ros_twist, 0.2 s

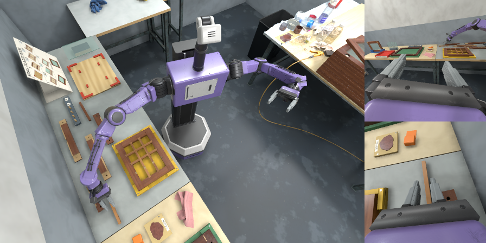R 577 -669 61, 68 19 -70, 26 -96 0, 28. L 393 349 344, 47 -88 -7, -85 -43 -30, 94. Base. Camera 737 -346 1179, -43 17 -89, 31 95 3

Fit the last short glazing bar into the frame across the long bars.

right_twist: {linear: {x: 0.012, y: 0.004, z: -0.036}, angular: {x: 0.00, y: 0.00, z: 0.00}}
right_gripper: {position: 0.028}
left_twist: {linear: {x: 0.000, y: 0.000, z: 0.000}, angular: {x: 0.00, y: 0.00, z: 0.00}}
left_gripper: {position: 0.094}
cmd_vel: {linear: {x: 0.000, y: 0.000}, angular: {z: 0.00}}
